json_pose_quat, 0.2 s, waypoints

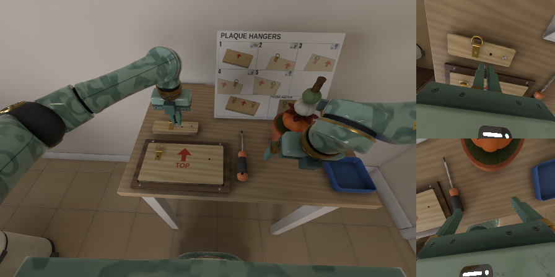R 374 -209 118, 29 -3 -96, -9 -100 0, 110. L 539 119 73, 2 1 -100, -3 -100 -1, 8. Base. Head 1 54. Camera 140 1 515, 59 1 -80, 2 -100 0
{"right": {"position": [0.374, -0.209, 0.118], "rotation": [0.007, 0.988, -0.046, 0.146], "gripper": 0.110}, "left": {"position": [0.539, 0.119, 0.073], "rotation": [0.004, -1.000, 0.014, -0.009], "gripper": 0.008}, "base": [0.000, 0.000, 0.000], "head": [0.024, 0.935]}

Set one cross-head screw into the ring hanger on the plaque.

{"right": {"rotation": [0.008, 0.988, -0.046, 0.146]}, "left": {"position": [0.493, 0.143, 0.077], "rotation": [0.004, -1.000, 0.014, -0.003], "gripper": 0.000}}
